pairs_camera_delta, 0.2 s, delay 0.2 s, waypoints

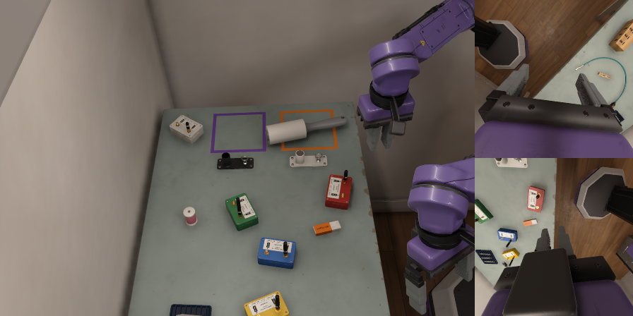R 294 -34 1046, 9 64 76, 98 -20 5, 20. L 339 216 839, 23 80 56, -85 45 -29, 94. Base. Camera 1815, -8 -65 -76

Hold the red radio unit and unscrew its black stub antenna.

R: position x=-7 y=+5 z=+17 rotation rx=+2.4 ry=+19.8 rz=+23.8 | L: position x=-13 y=-24 z=+50 rotation rx=-4.7 ry=+16.1 rz=+15.4 | base forward=+0 left=+0 turn_left=+0.1
